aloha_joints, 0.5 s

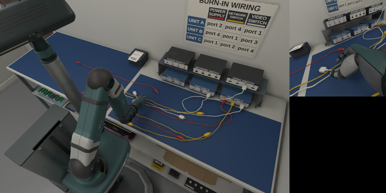R joints -95 41 136 -61 69, -21 513 896, -61 57 -54, 68 73 0, 22, tips 15 21 124, 15 72 125, 7 43 74. Torso joints 632. Base. Camera 448 -51 1819, -37 50 -78, 87 48 -10
[-1.656, 0.709, 2.375, -1.064, 1.197, 0.22, 0.015, 0.021, 0.124, 0.015, 0.072, 0.125, 0.007, 0.043, 0.074, 0.632, 0.000, 0.000, 0.000]

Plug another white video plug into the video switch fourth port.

[-1.712, 0.754, 2.270, -0.999, 1.192, 0.22, 0.015, 0.021, 0.124, 0.015, 0.072, 0.125, 0.007, 0.043, 0.075, 0.632, 0.000, 0.000, 0.000]
